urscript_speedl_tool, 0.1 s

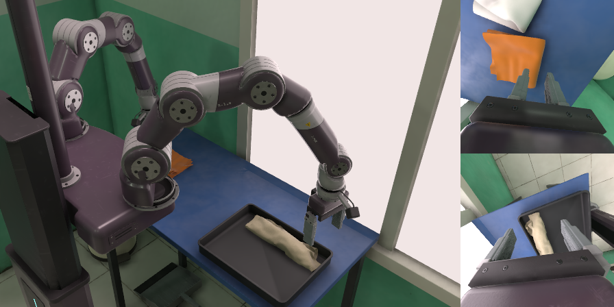R 251 871 898, 0 100 -1, -80 -1 -60, 93. L -249 984 1443, 10 99 -9, -77 13 62, 34. Base. Camera 1041, 1 58 82, 100 -1 0

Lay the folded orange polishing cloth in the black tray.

speedl(in_tool([0.005, -0.001, 0.000, 0.00, 0.00, 0.00]), a=5) # right
rq_move(4) # right
speedl(in_tool([-0.001, 0.003, 0.020, 0.00, 0.00, 0.00]), a=5) # left
rq_move(163) # left
set_base([0.000, 0.000, 0.00])
